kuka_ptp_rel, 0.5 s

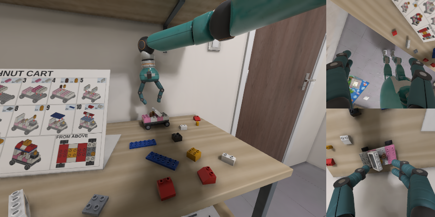R joints 97 70 -81 66 97 -87 -36, 581 -410 136, -3 -7 -100, 59 80 -7, 51, tips 0 -34 147, 12 33 148, -12 34 148. L joints 112 71 -59 98 110 -111 149, 456 220 342, 0 0 -100, 0 -100 0, 126, tips 0 75 145, 12 -74 147, -12 -74 147. Torso joints 448. Base. Head -46 15. Camera 170 -67 238, 67 -69 -27, -72 -70 0

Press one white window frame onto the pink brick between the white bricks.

R: PTP_REL {A1 3.02, A2 -4.96, A3 -5.37, A4 -2.17, A5 -3.86, A6 -3.41, A7 25.02}
R: GRIP(73.7)
R: SET_thumb({thumb_x 0.0, thumb_y -5.9, thumb_z -1.2})
R: SET_index({index_x 0.0, index_y 7.0, index_z -1.2})
R: SET_middle({middle_x 0.0, middle_y 3.7, middle_z -0.9})
L: PTP_REL {A1 -0.09, A2 -0.05, A3 -0.05, A4 -0.04, A5 -0.05, A6 0.05, A7 -0.04}
